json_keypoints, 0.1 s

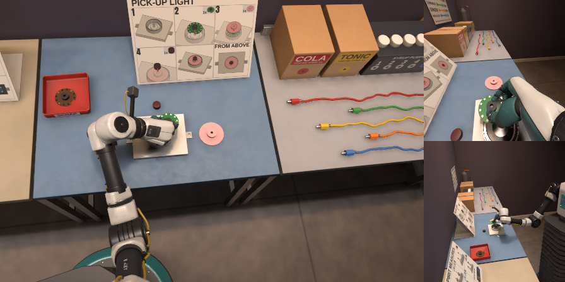R 513 -401 94, 48 -34 -81, -59 -81 0, 10, tips 15 30 124, 15 64 125, 6 45 63, -10 43 56, -22 41 51. Base. Camera 82 -281 1075, 31 -22 -92, -32 -94 12
{"arm": {"points": [455.2, -359.8, 191.1, 521.2, -388.7, 93.9, 503.8, -412.9, 93.9], "thumb": [15.3, 29.6, 123.9], "index": [15.3, 63.6, 125.0], "middle": [6.3, 45.2, 63.2], "ring": [-10.2, 42.9, 56.1], "little": [-22.1, 41.5, 51.1]}, "base": [0.0, 0.0, 0.000]}

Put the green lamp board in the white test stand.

{"arm": {"points": [452.2, -328.6, 192.3, 510.8, -368.8, 95.1, 497.2, -383.5, 95.0], "thumb": [16.2, 40.4, 120.9], "index": [16.8, 53.1, 122.1], "middle": [6.2, 45.0, 63.6], "ring": [-10.7, 43.2, 56.6], "little": [-21.4, 41.6, 51.7]}}
